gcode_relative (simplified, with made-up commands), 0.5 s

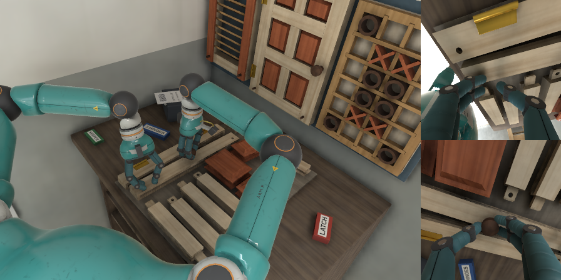R 554 -49 66, -1 -1 -100, -98 22 0, 21, tips 0 -23 144, 12 14 146, -12 16 146. L 406 35 58, -17 -28 -95, 61 -78 12, 17, tips 0 18 146, 12 -16 146, -12 -17 147. Base. Camera -155 -243 742, 75 14 -65, 24 -97 6

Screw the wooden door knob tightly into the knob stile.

T1 G91 G1 X0.6 Y-0.1 Z-0.8 A0.0 B-0.6 C-62.8 S5.7
T1 M100 (thumb) 0.0 1.7 -1.1
T1 M100 (index) 0.0 -1.5 -1.1
T1 M100 (middle) 0.0 -1.5 -1.0
T2 G91 G1 X0.0 Y0.0 Z0.0 A0.0 B0.0 C0.0 S19.8
T2 M100 (index) 0.0 -0.9 0.9
